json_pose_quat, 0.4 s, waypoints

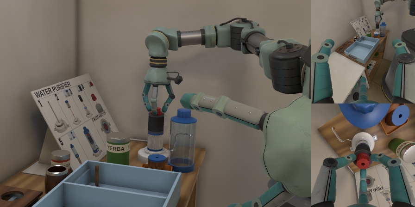R 118 -714 183, 0 0 -100, 98 -17 0, 41, tips 0 -28 146, 24 15 146, -25 15 147. L 468 70 355, -13 -95 -28, -94 3 34, 142, tips 0 82 147, 71 -41 147, -71 -41 147. Base. Camera 781 390 498, -50 -84 -22, -86 50 4
{"right": {"position": [0.118, -0.714, 0.183], "rotation": [0.001, -0.766, -0.643, -0.001], "gripper": 0.041, "thumb": [0.000, -0.028, 0.146], "index": [0.024, 0.015, 0.146], "middle": [-0.025, 0.015, 0.147]}, "left": {"position": [0.468, 0.070, 0.355], "rotation": [0.516, 0.625, -0.499, 0.309], "gripper": 0.142, "thumb": [0.000, 0.082, 0.147], "index": [0.071, -0.041, 0.147], "middle": [-0.071, -0.041, 0.147]}, "base": [0.000, 0.000, 0.000]}

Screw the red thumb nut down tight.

{"right": {"rotation": [0.002, -0.335, -0.942, 0.000], "index": [0.024, 0.014, 0.146]}, "left": {"rotation": [0.516, 0.624, -0.499, 0.309]}}
